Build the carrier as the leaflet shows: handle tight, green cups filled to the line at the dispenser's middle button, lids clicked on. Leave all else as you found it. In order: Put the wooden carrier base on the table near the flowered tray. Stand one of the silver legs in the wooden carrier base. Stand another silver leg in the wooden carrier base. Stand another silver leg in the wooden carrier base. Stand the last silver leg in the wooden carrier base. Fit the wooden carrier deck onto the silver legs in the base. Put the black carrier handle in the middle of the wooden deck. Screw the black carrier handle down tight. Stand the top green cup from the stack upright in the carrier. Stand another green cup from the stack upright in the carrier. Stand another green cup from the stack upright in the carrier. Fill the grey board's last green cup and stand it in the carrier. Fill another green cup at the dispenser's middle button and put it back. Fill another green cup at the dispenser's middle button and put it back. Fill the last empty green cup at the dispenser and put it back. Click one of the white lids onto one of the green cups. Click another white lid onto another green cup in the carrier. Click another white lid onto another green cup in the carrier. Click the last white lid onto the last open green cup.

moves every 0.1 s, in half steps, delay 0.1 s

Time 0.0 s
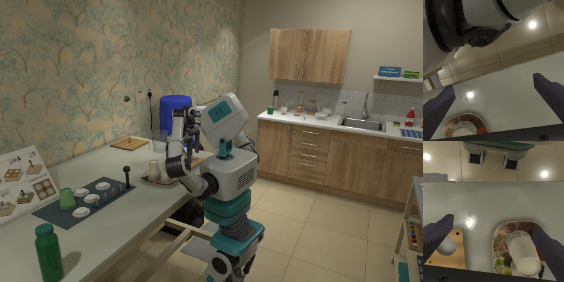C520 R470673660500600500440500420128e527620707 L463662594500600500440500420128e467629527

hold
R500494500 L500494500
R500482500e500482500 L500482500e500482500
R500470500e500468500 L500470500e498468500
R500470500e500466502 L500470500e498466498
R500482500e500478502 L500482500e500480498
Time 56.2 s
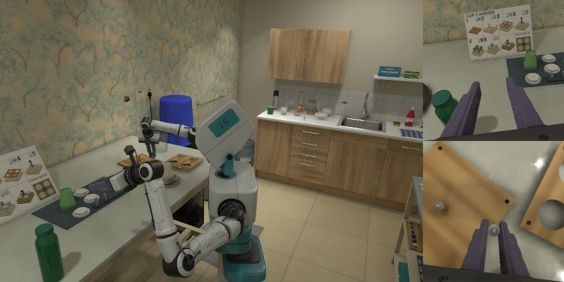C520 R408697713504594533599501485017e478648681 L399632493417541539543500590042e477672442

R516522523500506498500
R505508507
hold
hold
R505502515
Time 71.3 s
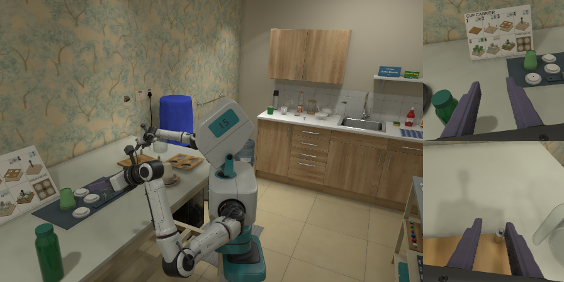C520 R375696746451564559578500563038e480659687 L399632493417541539542500591042e477672442

R477474392e491470482
R479476392500498498500
R479478392
R479478394498496500500
R479476392
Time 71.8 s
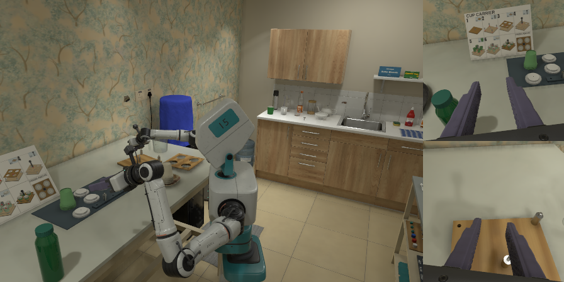C520 R369689718451564559577500564041e477652682 L399632493417541539542500591042e477672442

R481478393
R481482391500498498500e466474453
R483488391e467474449
R485488392
R489492390
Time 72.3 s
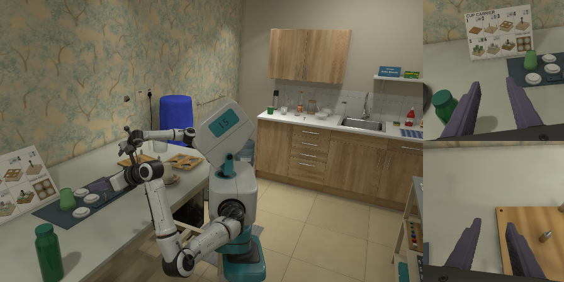C520 R364684688449564558575500566041e470646671 L399632493417541539542500591042e477672442

R491496391
R492500389
R494502389
R496504389
R498506390
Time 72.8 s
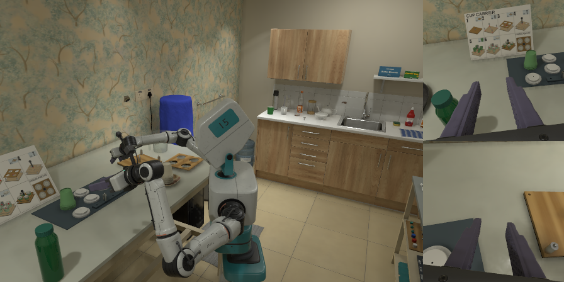C520 R361683658449564558575500566041e461643656 L399632493417541539542500591042e477672442

R500510390
R500512390
R502516391500496500500e483502426
R504524391500492500500e486504430
R505528393500488500500
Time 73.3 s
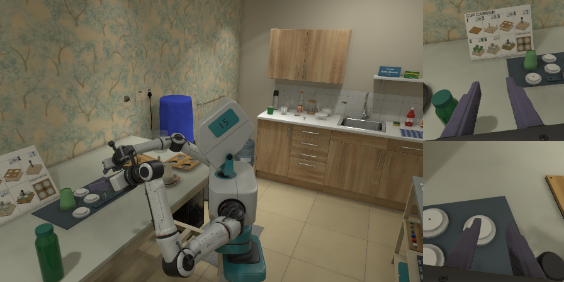C520 R361686627449564557574500567041e454644636 L399632493417541539542500591042e477672442

R507536394500486500500
R507536404500484500500
R507532418498484500500
R506522446498490500500
R502512476500496500500
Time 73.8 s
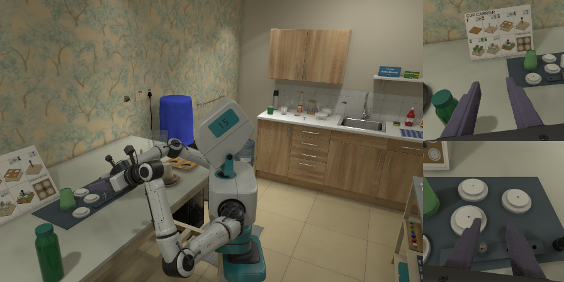C520 R363694600442564550565500576041e452647623 L399632493417541539542500591042e477672442

R499502496500498500500
hold
hold
hold
R500522500
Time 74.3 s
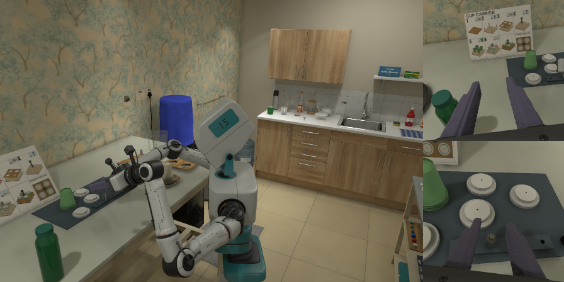C520 R363696597441565549564500577041e452648621 L399632493417541539542500591042e477672442

R500542502
R500550502
R500546500
R500528500
hold
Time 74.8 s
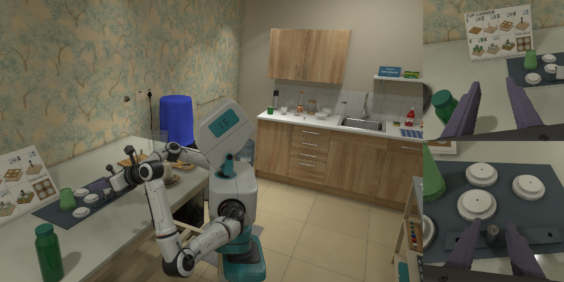C520 R363705598441565549564500577041e450652622 L399632493417541539542500591042e477672442

hold
R502500500500500500460
hold
R500500500
hold
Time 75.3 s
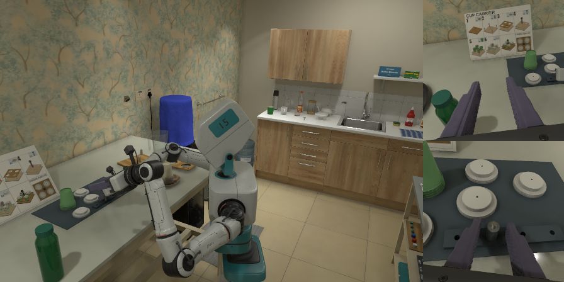C520 R363706598441564549564500577041e450652622 L399632493417541539542500591042e477672442

hold
hold
hold
hold
R500480500
R499458504
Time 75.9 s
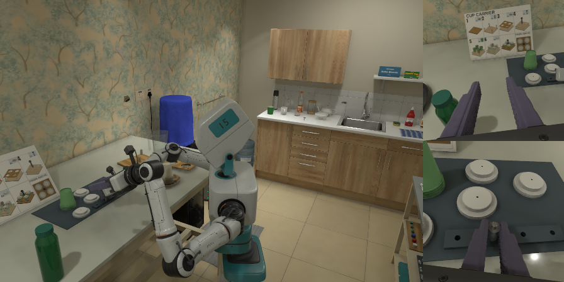C520 R363706598441564549564500577017e450652622 L399632493417541539542500591042e477672442

R496450520500502500500
R492456543
R485462570500504500500
R481466594500506500500
R479470602
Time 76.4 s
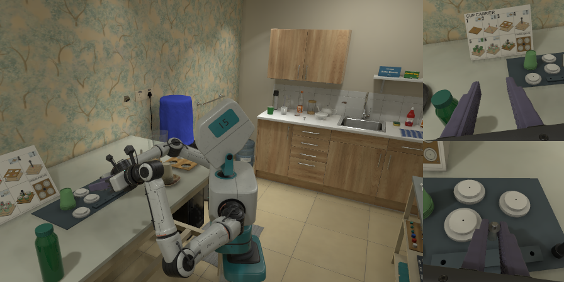C520 R361694609442564550566500575017e452647628 L399632493417541539543500591042e477672442

R481472604500502502500
R487476605502498502500
R489482606502494500500e526488578
R493488604500488500500e533490585
R497492603498482500500
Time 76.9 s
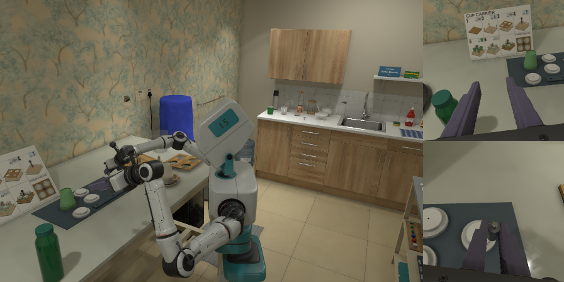C520 R357688638441564549564500577017e456645647 L399632493417541539543500590042e477672442

R501496606500478500500
R503498606500478500500
R503502604500478500500
R504504602500480500500
R503510604500486500500
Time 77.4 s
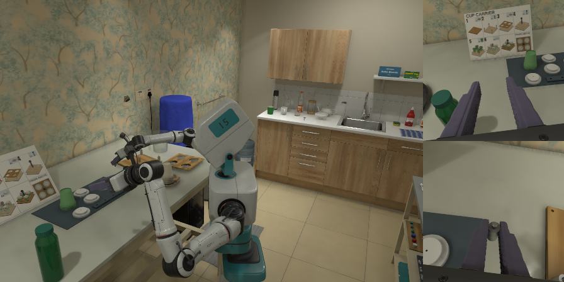C520 R357688667432564536547500588017e469648672 L399632493417541539543500590042e477672442

R503514606500492500500e537520543
R501520604
R503522604
R503526606500504500500
R502530602500508502500
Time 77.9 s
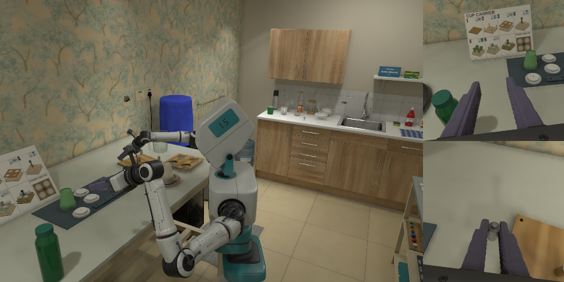C520 R358693696431564533543500590017e479654684 L399632493417541539543500591042e477672442

R502534580502508502500
R502534553
R502522525
R501506506
R500500500
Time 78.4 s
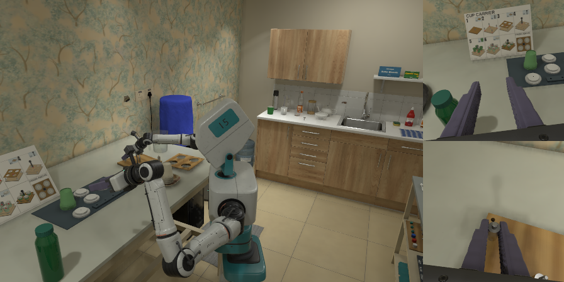C520 R359700711432564536546500589017e480660687 L399632493417541539542500591042e477672442

hold
R496500501
R480504511
R462508518
R451508522
R453510522500500500500
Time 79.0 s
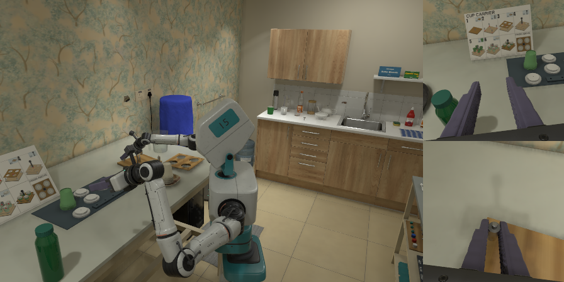C520 R355701714432564536546500589017e475661684 L399632493417541539542500591042e477672442

R471514515
R489520506
R497520504
R500522500
R500514500
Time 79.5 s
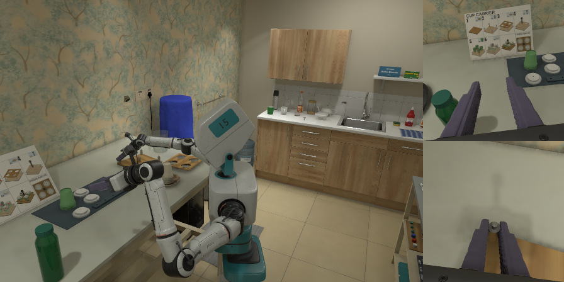C520 R348705717432564535546500589017e467665677 L399632493417541539542500591042e477672442

hold
hold
R500506500500500498521
hold
hold
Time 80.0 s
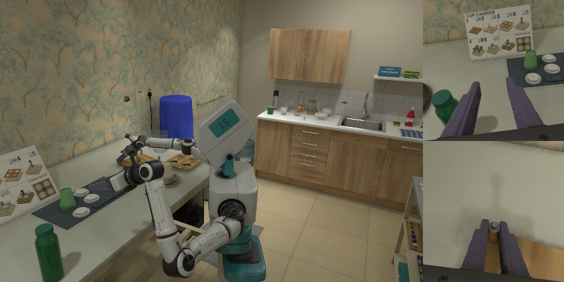C520 R348706717432564536546500589017e467665677 L399632493417541539542500591042e477672442

hold
hold
R500500500
R502494500
R500474500
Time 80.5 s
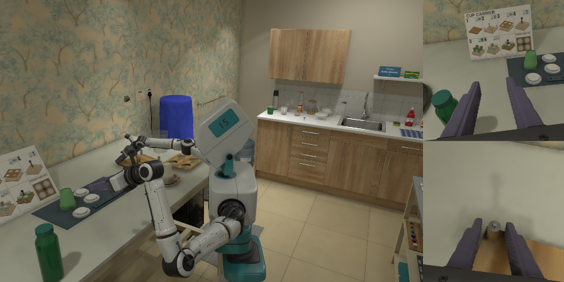C520 R348707717432564536546499589038e467665677 L399632493417541539542500591042e477672442

R501452496498500500510
R511440484
R524438470500502500519e527458517
R539436452498502498500e540452524
R550434436499502496520
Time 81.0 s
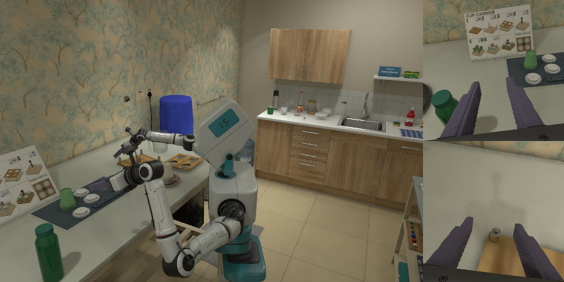C520 R351693712432564536547500588067e470659678 L399632493417541539542500591042e477672442

R556434427497502495500
R558434425497502495520
R558432427497502495500
R558432427497502495500
R556434427497502493500
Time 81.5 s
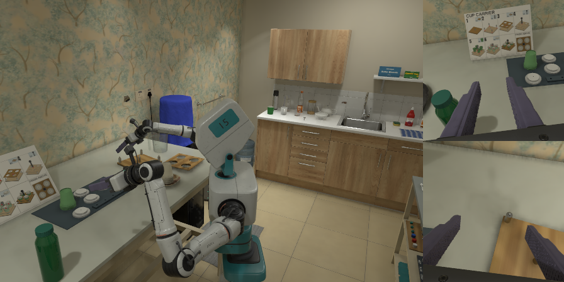C520 R367675693435567536549501587106e481648683 L399632493417541539543500591042e477672442

R556434425
R556432425497502495500e515456484
R556434427497502493503
R548444436
R538456448499500496500
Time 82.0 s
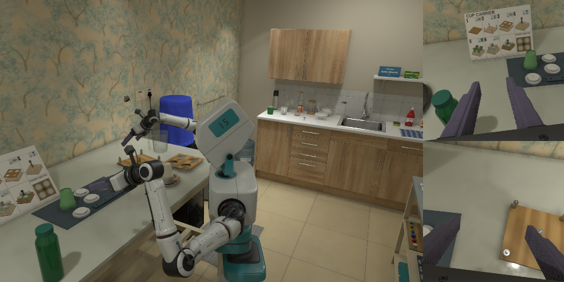C520 R382657673438570536550500587106e486638681 L399632493417541539542500591042e477672442

R521476471
R508492491
hold
hold
hold
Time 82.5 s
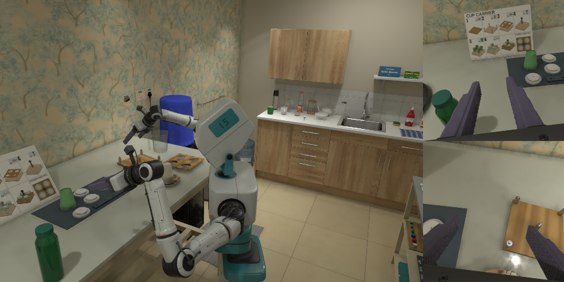C520 R386652668439571535550500587109e487634678 L399632493417541539542500591042e477672442

hold
B496500496
B484500484
B468501468
R509496504 L509494504 B455502455
L509494504 B450502450
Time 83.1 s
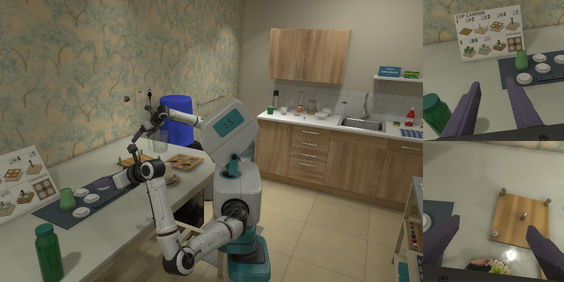C520 R402653677442571539556499583109e499634680 L403633502420541544549500587042e478672445

R504498501 B454502454
B464501464
B480501480
R492502499 L494504497
R490504498 L492504497
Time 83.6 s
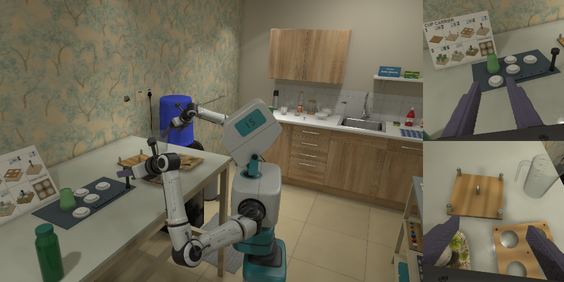C520 R438652693447571546566500575109e538634683 L417632519426541554559501581042e483672453

hold
hold
hold
hold
hold
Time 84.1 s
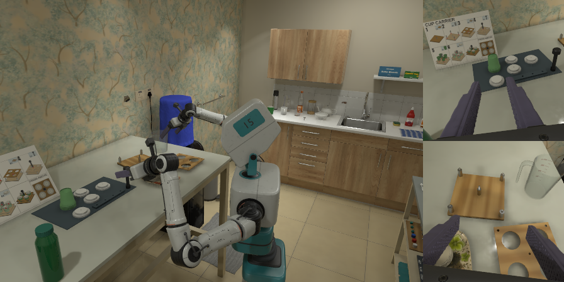C520 R436652692447571546566500575109e537634683 L415632518426541554559500581042e482672453

hold
hold
R509524516494506497500
R519550532491514494500
R526570545487520494500
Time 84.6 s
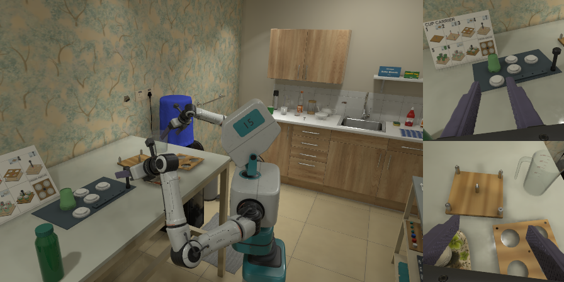C520 R438656694450573546568501573109e537635684 L415632518426541554559500581042e482672453

R531576552485524491500
R533582555485526491500
R533582555485526491500
R533582555488526490500
R533582555488528490500e504522511
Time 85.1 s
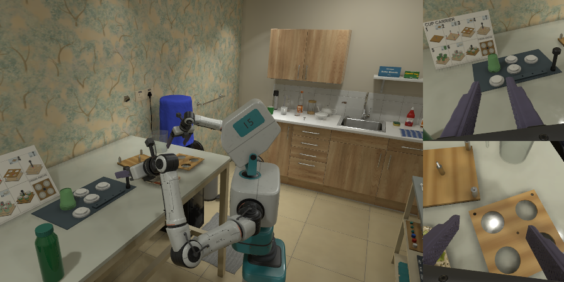C520 R446677709466582546583504555109e539643689 L415632518426541554559500581042e482672453

R533582553489528492500
R533578551489526492500
R528566546491522492500
R522550535495518493500
R511528518499510496500
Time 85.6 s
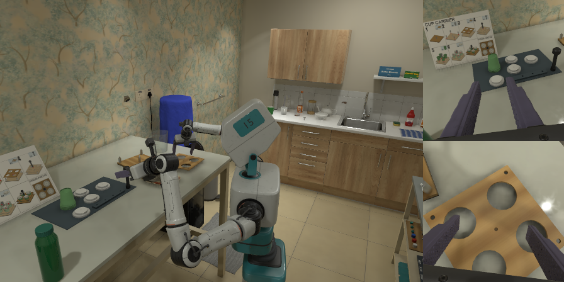C520 R455698722484589543594501534109e540650692 L415632518426541554559500581042e482672453

hold
R500500500500500500500
hold
R500502500
R500522500
R500544498
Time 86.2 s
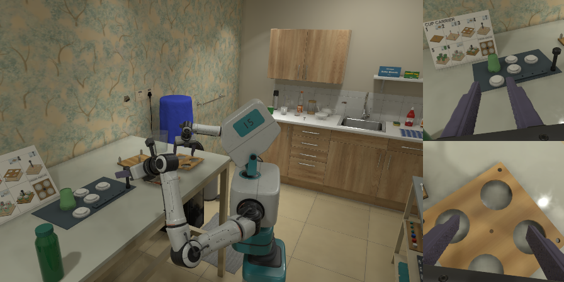C520 R455700723486589543595500531109e539651693 L415632518426541554559500581042e482672453

R500552500
R498546500
R498526500
R500508500
hold
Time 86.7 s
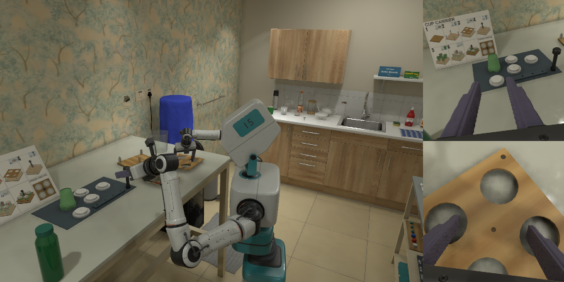C520 R455711723486589543595500531109e540655694 L415632518426541554559500581042e482672453

R500500500498500502460
R500500500500500502460
R500500500500500500460
R500500498500500500460
R500500500500500500460
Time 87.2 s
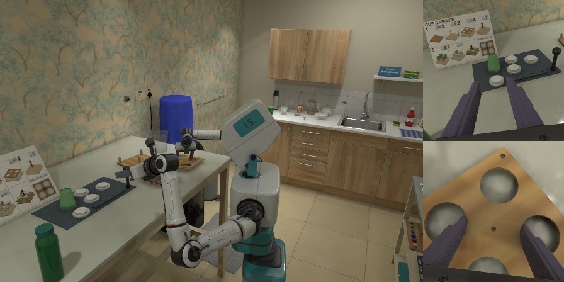C520 R455711723486589543595500531083e540655694 L415632518426541554559500581042e482672453

R500500500500500500490
R500500500500500500490
R500500500500500500490
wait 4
R500474500
R500448498500498500500e499476492
R500434490500490500500
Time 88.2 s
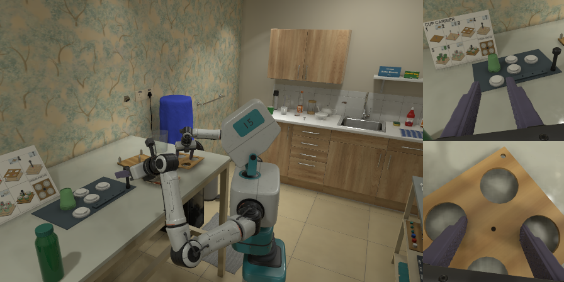C520 R455707723485589542595501531083e540655694 L415632518426541554559500581042e482672453

R502430476502478500500
R506424456502460500500
R509418439500444500500
R511416429500438498500
R511416427500436498500
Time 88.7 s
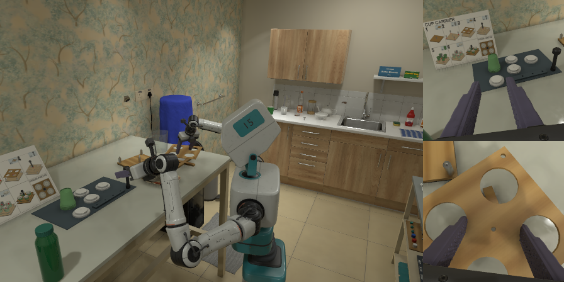C520 R457687712471589536578500562083e546650694 L415632518426541554559500581042e482672453

R512418425500434498500
R512418425500434500500e515482497
R514416425498436500500e508474491
R513418427498438500500e498470487
R512430435500446498500
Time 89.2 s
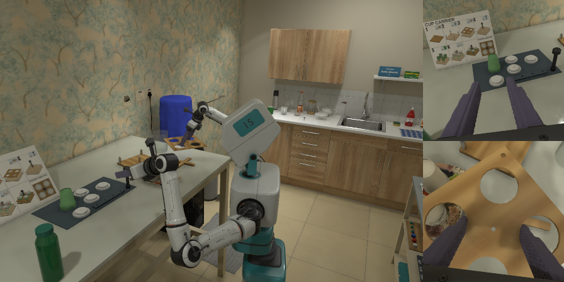C520 R460664692456589513528500596082e552646694 L415632518426541554559500581042e482672453

R509444449500458500500
R505468472500476500500
R501490492500492500500
hold
hold
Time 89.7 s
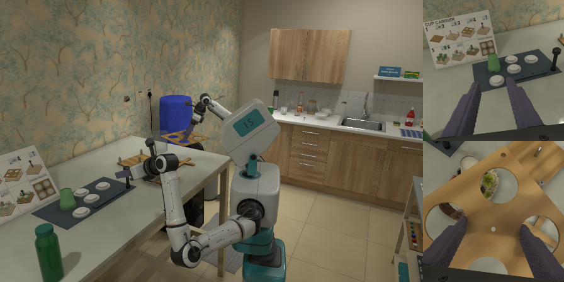C520 R462654683455589501502500600082e550641691 L415632518426541554559500581042e482672453

B501500501
B508500505
B520500512
B535501520
B547501528
B555502533
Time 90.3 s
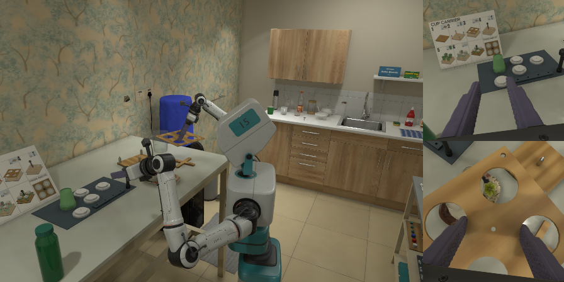C520 R450654681454589500499500600082e538641692 L410632514424541551556500583042e478672451

L498502498 B559502535
B560502535
B556501534
L500500500 B548501530
B537501523
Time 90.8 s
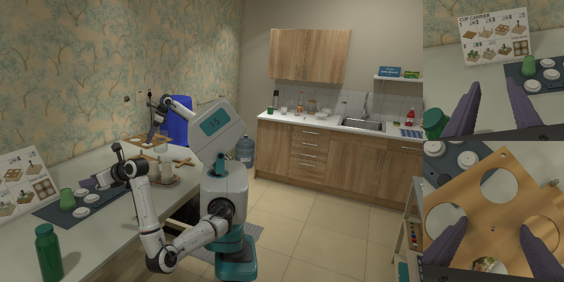C520 R403654669455589494486500599082e490641692 L385632499419541541545500589042e462672445

B525501515
L506496501 B511500506
hold
hold
R504498501 L502498500
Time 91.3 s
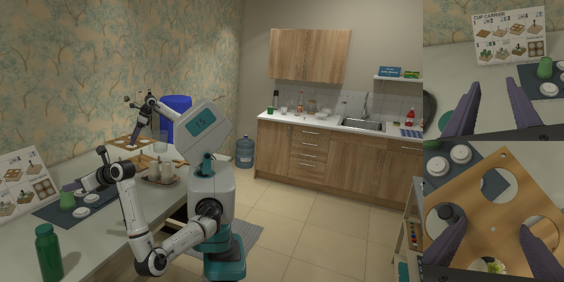C520 R387654663456589492481500598082e472641690 L377632492417541537541500591042e456672443

hold
hold
hold
hold
R511520520500494498500
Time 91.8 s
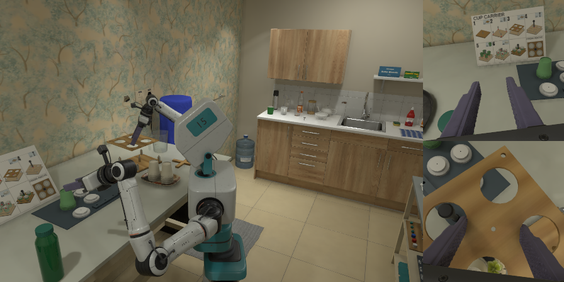C520 R388654663455589492481500598082e472641690 L377632492417541537541500591042e457672443

R519540542501488496500
R516550570499490496500
R505548586499498494500
R493540596501508494500
R484532599503514494500
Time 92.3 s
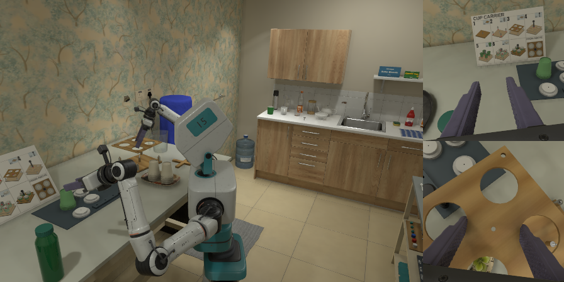C520 R390664677459590489475501597082e476649695 L377632492417541537541500591042e456672443

R484532601503516494500
R486536599503516494500e496498497
R495546597503512494500e498504502
R506552591503506492500
R516564582503502492500
